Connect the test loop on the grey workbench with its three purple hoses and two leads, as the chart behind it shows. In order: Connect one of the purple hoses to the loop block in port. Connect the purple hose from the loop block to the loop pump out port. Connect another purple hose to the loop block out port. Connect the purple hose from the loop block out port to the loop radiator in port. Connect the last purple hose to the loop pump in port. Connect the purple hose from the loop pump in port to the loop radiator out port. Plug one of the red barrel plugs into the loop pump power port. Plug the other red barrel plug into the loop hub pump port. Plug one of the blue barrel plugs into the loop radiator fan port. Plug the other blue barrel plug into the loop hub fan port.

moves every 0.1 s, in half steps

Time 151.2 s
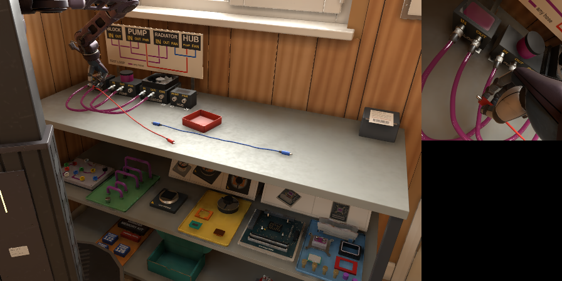C529 R381629599474591466556542571007t514530604i522549605m503549605r491536547l482535543e426540567

R502498499502538499500
R501498497500538500500
R503500497500540500500
R501500497500540500500
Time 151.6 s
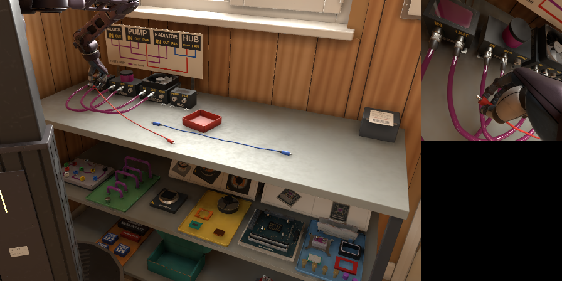C529 R382629600466591475573542554007t514530604i522549605m503549605r491536547l482535543e426540567

R501498497499540498500
R501498497499540498500i495484493m501487493
R501498497502538499500
R501498497500538500500
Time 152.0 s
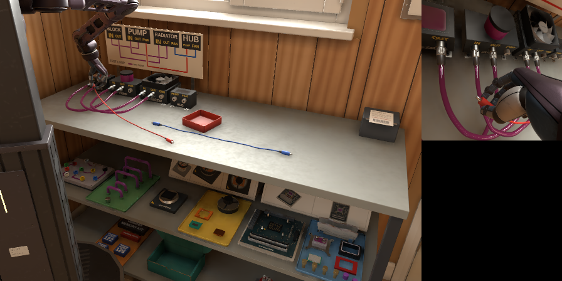C529 R382629600461591486585542532007t513529604i524547605m503549605r491536547l482535543e426542567

R501498497500538500500
R501500497500540500500
R499500498500540500500
R499498498500540500500e491498505
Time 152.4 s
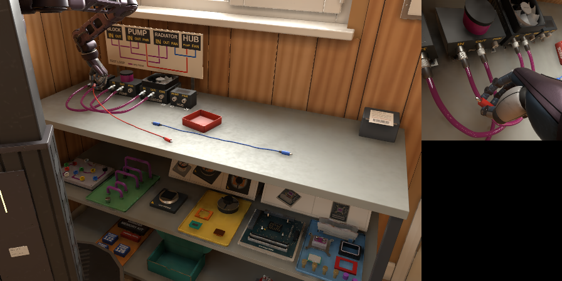C529 R382629600458591497591542507007t513529605i524547605m503549605r491536547l482535543e425543567

R501498497501538497500
R511500494501538497500t503529486i493486493m502486492
R524506490499538496500
R551512483498538494500
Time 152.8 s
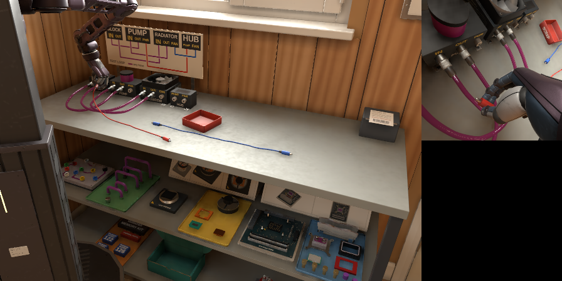C529 R385629600460592507590540485007t512529604i521547605m509549605r491536547l482535543e425543567

R575518479499534492500t504529486m496489495
R587524484499528492500
R585528497499522492500t507529486
R567528518500514494500i496486494m497487493
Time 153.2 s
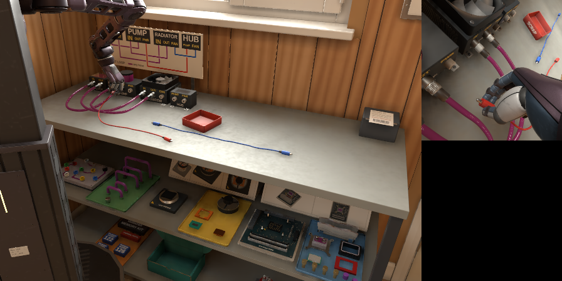C529 R402634598467593514587535466007t510529604i520547604m507550605r491536547l482535543e433544563

R547526535499508496500
R530520541
R519514534
R508506518502500499500
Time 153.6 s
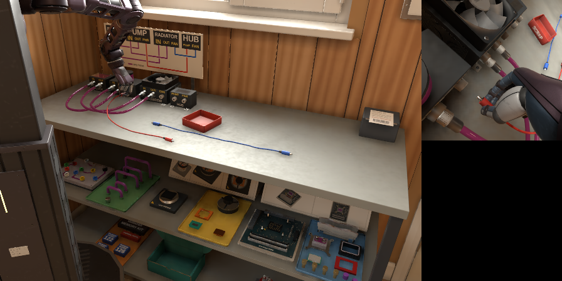C529 R410639606469594514586534463007t513529604i517549605m506548604r491536547l482535543e430548564

hold
hold
hold
R500498500504498499500
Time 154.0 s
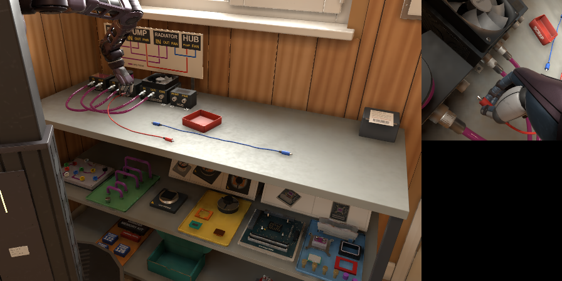C529 R410639606469594515586534463007t513529604i517549605m505548604r491536547l482535543e430548564

R501498502506494498500
R499498503508492497500
R499498503507490496500t503528487m499489495
R499498503507492496500
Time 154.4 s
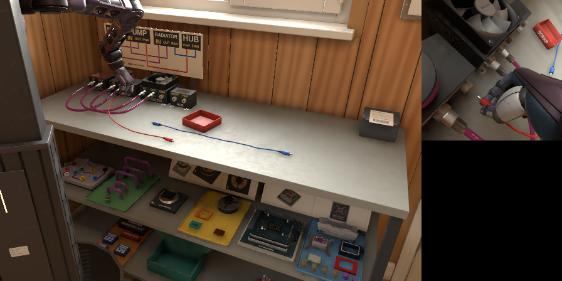C529 R410639607471594517589534470007t513529604i517549605m505548604r491536547l482535543e430548563

R499498503506494498500
hold
R500498500502498499500
R499498498
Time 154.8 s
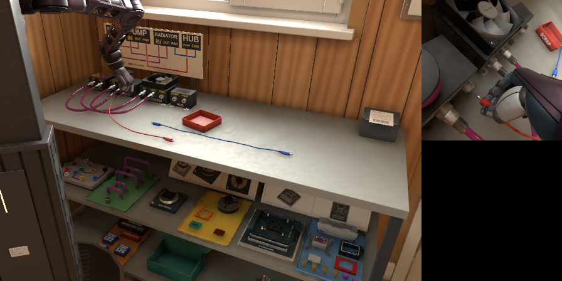C529 R410639607471594519590534472007t513529604i516549605m505548604r491536547l482535543e431548563

hold
hold
R503498509498500501500t502528487
R508498518
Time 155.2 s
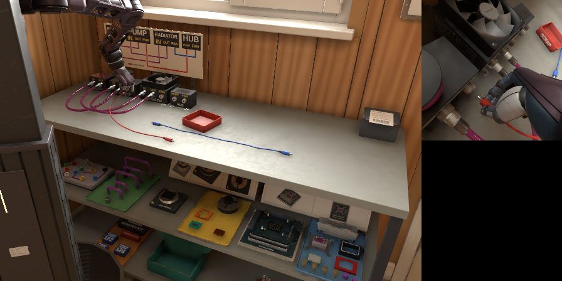C529 R411639609470594518590534472007t513529604i516549605m505548605r491536547l482535543e431548563

R509498520498498501500
R505498515
R504498511
R503498509
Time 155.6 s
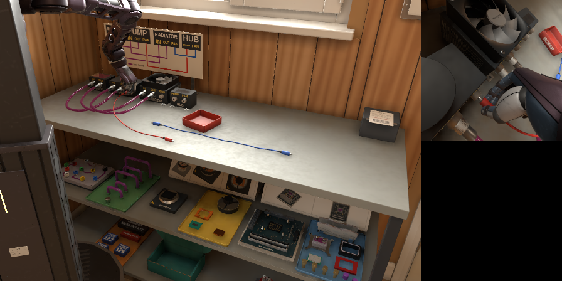C529 R412639612470594517590534473007t512529604i516549605m505548605r491536547l482535543e429548564

hold
hold
R499498504
hold
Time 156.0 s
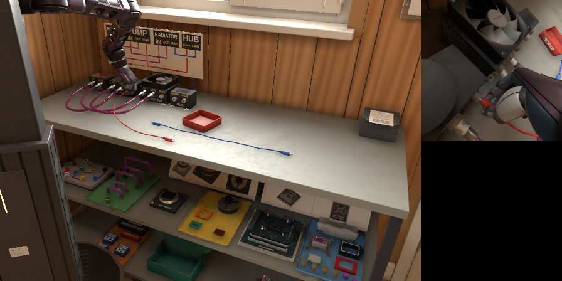C529 R412639612470594517590534473007t511529604i516549605m505548605r491536547l482535543e428549564

hold
hold
R498496507t505536479i500479489m499484491
R497498509t506538477i499478488m499482490
R498498513t506538476i499477488
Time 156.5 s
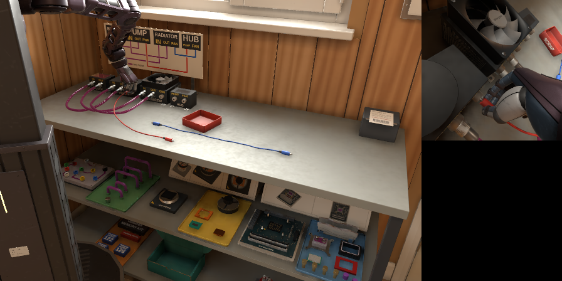C529 R412639612470594517590533472006t511530604i519549605m504548605r491536547l482535543e428549564

R499496517i497478489
R497494518502500499500
Rt508537477i496479489m500481488
hold
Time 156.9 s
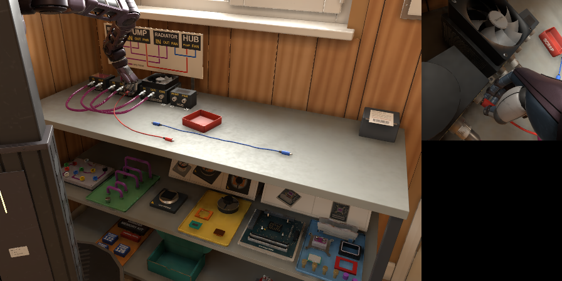C529 R413639613471594516590533472006t509531604i521549605m504550605r491536547l482535543e427550565

hold
R491496511
R489496510
R488496508
hold
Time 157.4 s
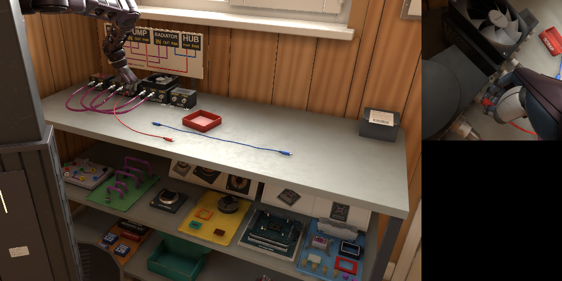C529 R412640613471594516590533472006t510531603i521550606m504550605r491536547l482535543e427550565

hold
R489496512t509536478i495477488m500479488
R490496516
R491496518
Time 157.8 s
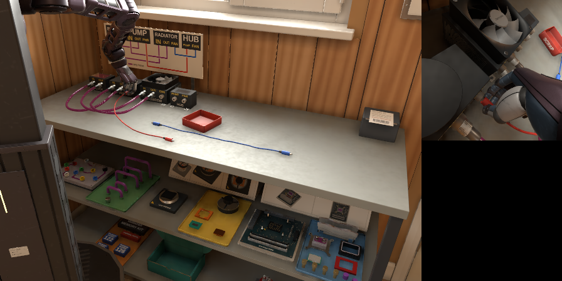C529 R412639613471594516590533472006t511531604i519551606m505550605r491536547l482535543e426550565

R494496519i496475487
R494498519
Rt507537476i497477489m499480488
hold
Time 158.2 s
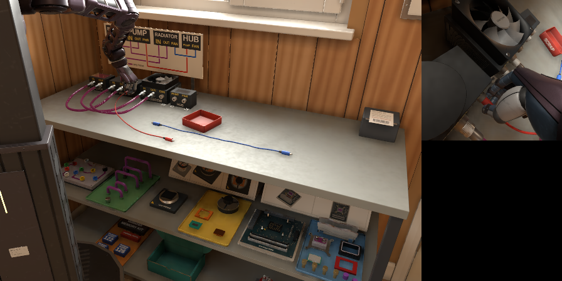C529 R412640614471594516590533472006t512532603i519551606m505550605r491536547l482535543e426550565

hold
hold
R496498506500500500500t503521491i499487496m500489495
R497498499t500499500i500499500m500499500
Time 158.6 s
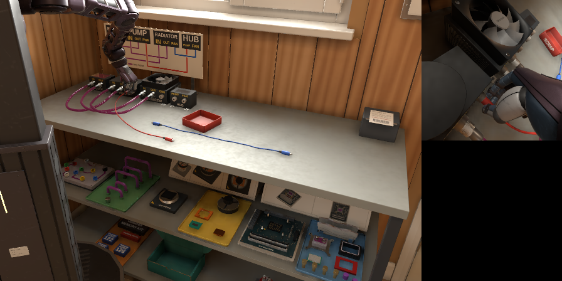C529 R412639614471594516590533471007t512532604i519552606m505550606r491536547l482535543e426550565

R499500498t500498500i500502500m500502500
Rt500496500i499504500m499504500
Rt500492500i500507499m500507499r500500501l500500501
R497498499t500491500i501507499m500507499r500498505l500500503
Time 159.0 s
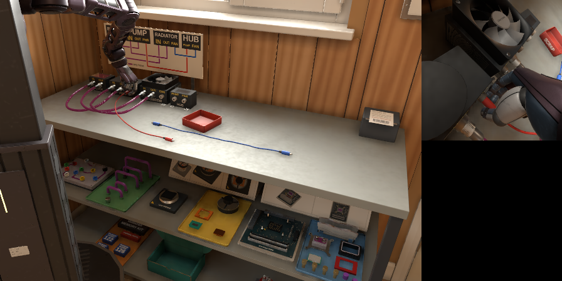C529 R412640614471594516590533472016t512527604i518556606m505554606r491536547l482535543e426550565

Rt500494500i501503499m500503499r500499503l500499503
Ri501499500r500498505l501498505
Rm500499500r500499504l501498503
Rt501500501
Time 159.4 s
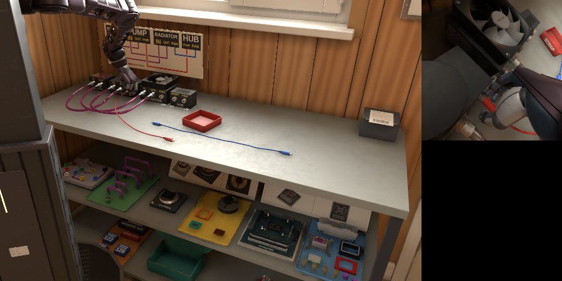C529 R412639614471594516590533472024t512521604i520558605m505557605r491534554l482533548e426550565

R499496498i500499500l500500501
R503484497r500500501l500500501
R506472494m500501501r500500501
R506460487l500500501
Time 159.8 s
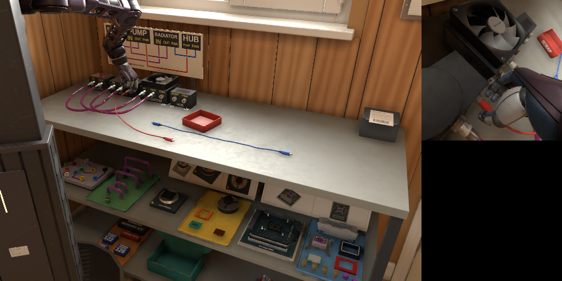C529 R413636613471594517590533472024t513521605i520557605m505558605r491534555l482533549e428548565

R504456480t500498500i500502500m500502500
R495452472
R487454468t500497500i500503500m500502500e530464488
R486460471e521470493
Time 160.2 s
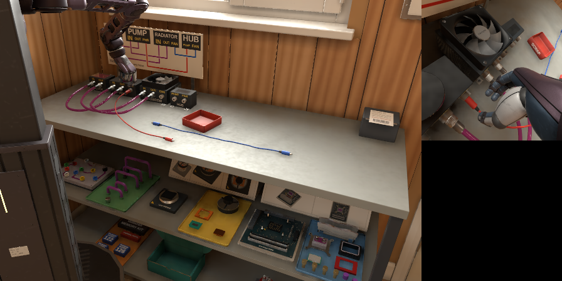C529 R412628609471594517590533472028t513519605i520559605m505559605r491534555l482533550e435541562

R488470477
R493484485
hold
hold
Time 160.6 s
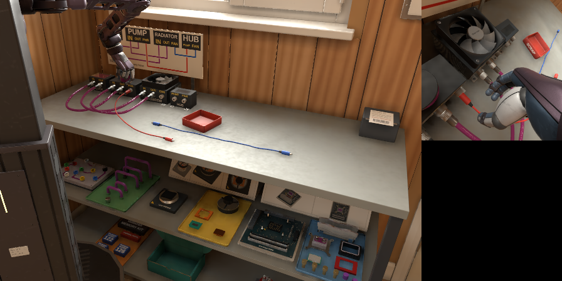C529 R411624606471594517590533472030t513518605i520560605m505560605r491534555l482533550e437538562

hold
B498497498
B492488491
B484475483
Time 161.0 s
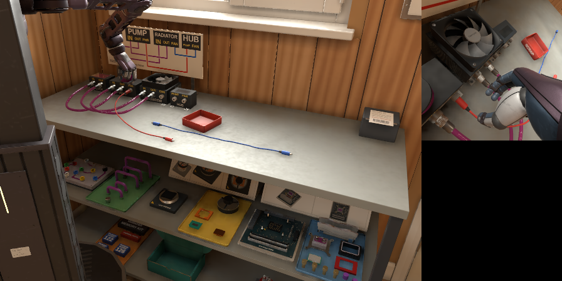C529 R416624604472594517590532470030t513518605i520560605m505560605r491534555l482533550e440538560

B476463475
B471455469
B468451466
B470453467
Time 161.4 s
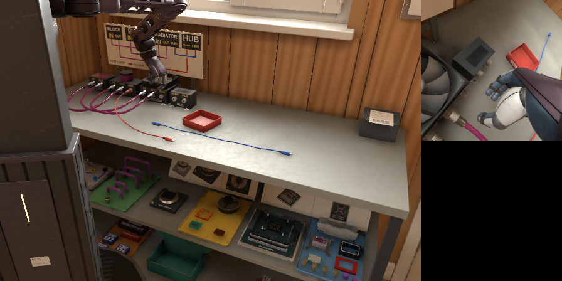C529 R451624591473594519586533462030t513518605i520561605m505560605r491534555l482533550e467538546

B473458471
B480469478
B487481487
hold
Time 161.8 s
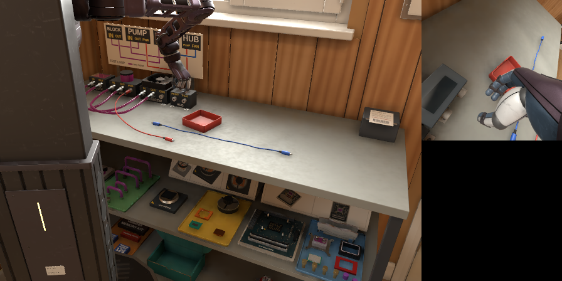C529 R470624581474594521584533457030t513518605i520561605m505560605r491534555l482533550e488538534

hold
hold
hold
hold
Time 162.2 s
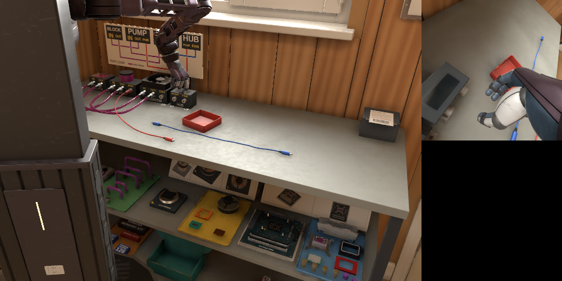C529 R469624582474594521584533458030t513518605i520561605m505560605r491534555l482533550e488538534

hold
hold
hold
hold
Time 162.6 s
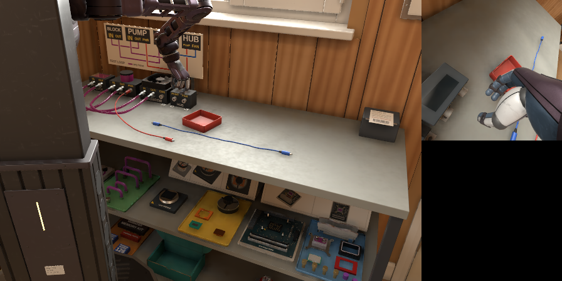C529 R469624582474594521584533457030t513518605i520561605m505560605r491534555l482533550e488538534

hold
R497498490499506498500
R496496479498514496500
R494496467496522497500e504492498
R494494458495530496500e504488498
